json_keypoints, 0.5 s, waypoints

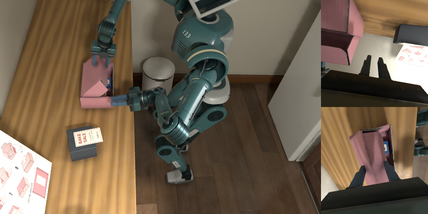R 499 1 163, 18 0 -98, -98 -3 -18, 53. L 432 218 140, 98 -1 -20, 2 100 6, 20. Base. Camera 391 1154 1227, -12 -64 -76, -99 7 10
{"right": {"points": [476.7, 0.4, 281.2, 534.5, 1.5, 170.0, 463.3, -0.4, 156.6]}, "left": {"points": [314.8, 218.7, 164.0, 432.7, 238.1, 140.9, 432.0, 198.0, 138.6]}, "base": [0.0, 0.0, 0.000]}

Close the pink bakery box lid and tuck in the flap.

{"right": {"points": [411.6, -0.3, 215.8, 513.5, 2.0, 137.7, 435.5, -0.5, 89.6]}, "left": {"points": [322.1, 245.7, 169.2, 439.9, 271.2, 146.7, 435.5, 225.1, 127.5]}}
